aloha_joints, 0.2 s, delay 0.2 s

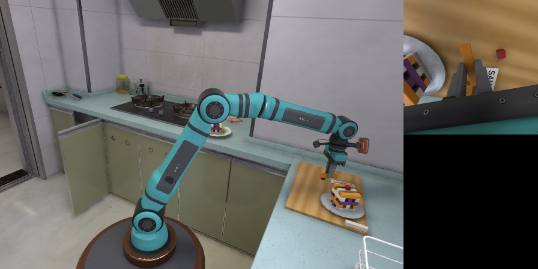R joints 63 21 81 0 78 5, 424 -720 462, 0 0 -100, 93 37 0, 15. Base. Camera -697 -561 1030, 85 36 -39, 41 -91 6
[1.104, 0.368, 1.409, 0.001, 1.361, 0.089, 0.14, 0.000, 0.000, 0.000]

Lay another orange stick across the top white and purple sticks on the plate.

[1.005, 0.178, 1.569, -0.001, 1.391, 0.179, 0.12, 0.000, 0.000, 0.000]
